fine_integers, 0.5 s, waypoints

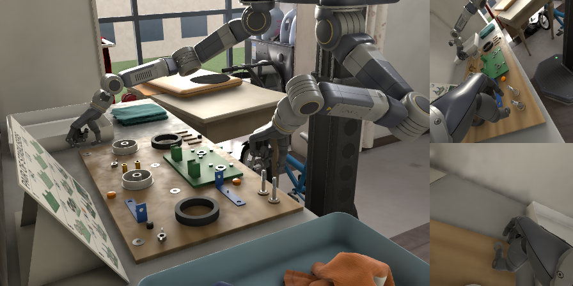R 713 -284 37, 4 22 -97, 98 -17 0, 20, tips 16 22 106, 17 71 107, 6 44 74, -10 40 66, -21 39 60. L 347 294 118, -1 0 -100, -14 99 0, 17, tips 15 -24 125, 15 -67 126, 6 -43 75, -10 -41 66, -21 -39 60. Base. Camera 876 1076 555, -40 -84 -37, -90 44 -3
71341,-28405,3704,-22862,-19193,-2589,1990,1626,2234,10560,1691,7074,10667,604,4373,7411,-975,3996,6564,-2113,3933,5951,34731,29419,11792,2163,-31285,63,1664,1532,-2364,12483,1526,-6719,12570,637,-4337,7453,-990,-4060,6636,-2130,-3903,6006,0,0,0

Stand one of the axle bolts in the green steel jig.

71795,-28470,3054,-22931,-19210,-2671,2048,1727,2182,10649,1703,7196,10755,605,4371,7479,-973,4007,6651,-2166,3925,5976,34330,29833,10543,33,-31380,-10,1277,1487,-2709,12446,1530,-6656,12588,635,-4341,7358,-987,-4054,6647,-2129,-3903,5907,3,3,0
